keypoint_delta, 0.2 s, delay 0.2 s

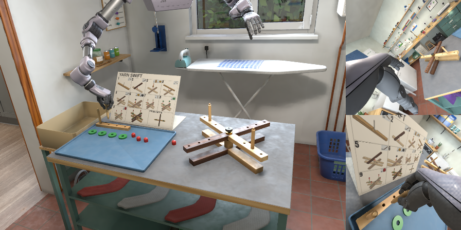R -406 557 1410, -1 100 0, 100 1 5, 6, tips 15 37 123, 21 58 124, 5 57 125, -12 41 58, -27 38 53. L 421 255 1580, 18 91 -38, 14 36 92, 96, tips 15 12 123, 26 -105 124, 5 -106 125, -16 -106 122, -40 -102 103. Base. Camera 691, -3 41 91, 100 7 0

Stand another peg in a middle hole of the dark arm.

R552476447507500506494500494t501511496i499494498m500494498r500501498l500501498 L500500500501499500501499500 B500500500
